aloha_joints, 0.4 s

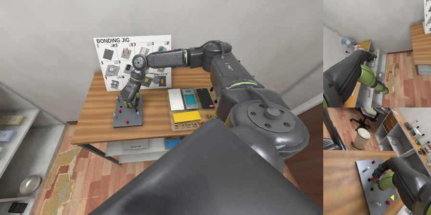R joints 77 45 -93 90 116 -62 -69, 446 -138 72, -1 -1 -100, -23 97 0, 4, tips 16 37 124, 24 55 126, 6 56 126, -10 43 56, -22 42 51. L joints 126 70 -74 101 92 -105 31, 402 370 478, 0 0 -100, -100 0 0, 96, tips 15 12 123, 21 -106 124, 4 -106 125, -13 -107 122, -28 -104 102. Torso joints 425. Base. Head -37 56. Camera 80 -41 582, 44 -33 -83, -60 -80 0
[2.194, 1.223, -1.285, 1.756, 1.612, -1.833, 0.537, 1.00, 0.015, 0.012, 0.123, 0.021, -0.106, 0.124, 0.004, -0.106, 0.125, -0.013, -0.107, 0.122, -0.028, -0.104, 0.102, 1.350, 0.787, -1.618, 1.575, 2.024, -1.076, -1.211, 0.04, 0.016, 0.037, 0.124, 0.024, 0.055, 0.126, 0.006, 0.056, 0.126, -0.010, 0.043, 0.056, -0.022, 0.042, 0.051, 0.425, 0.000, 0.000, 0.000, -0.638, 0.981]

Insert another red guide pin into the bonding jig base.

[2.194, 1.222, -1.285, 1.754, 1.613, -1.833, 0.537, 1.00, 0.015, 0.012, 0.123, 0.021, -0.106, 0.124, 0.004, -0.106, 0.125, -0.013, -0.107, 0.122, -0.028, -0.104, 0.102, 1.334, 0.780, -1.621, 1.565, 2.017, -1.060, -1.222, 0.00, 0.015, 0.043, 0.122, 0.024, 0.052, 0.124, 0.006, 0.051, 0.124, -0.010, 0.043, 0.058, -0.022, 0.041, 0.052, 0.424, 0.000, 0.000, 0.000, -0.637, 0.981]
